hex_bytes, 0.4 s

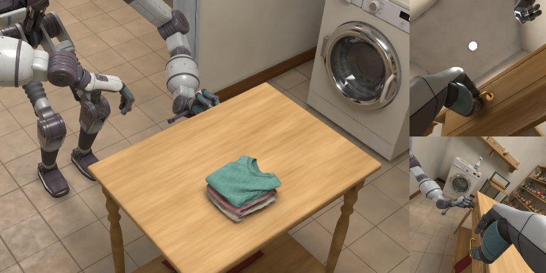R -257 1188 1462, 12 99 4, 93 -13 34, 35, tips 22 30 153, 30 85 154, 6 85 154. L 85 1348 1645, 62 -1 -78, 2 100 0, 0, tips 20 -57 151, 30 -65 153, 5 -60 152. Base. Camera 2073, 2 66 75, 100 -3 0

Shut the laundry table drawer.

800800800800800800B4E800800800800800800800800800802800865800800800FFF800800800800800800800800800800800800
